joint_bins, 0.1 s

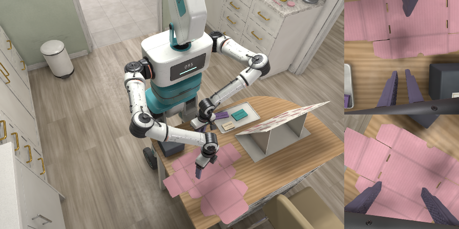R joints 95 24 -112 86 -87 69 -139, 515 -118 57, 6 0 -100, -33 94 -2, 103. L joints 104 4 -117 105 97 -59 99, 344 -34 65, 0 -5 -100, 4 -100 5, 20. Torso joints 394. Base. Camera 834 -520 1183, -50 31 -81, 52 85 1

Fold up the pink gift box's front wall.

124 126 127 125 126 126 128 206 124 125 126 122 127 127 126 40 128 128 128 128
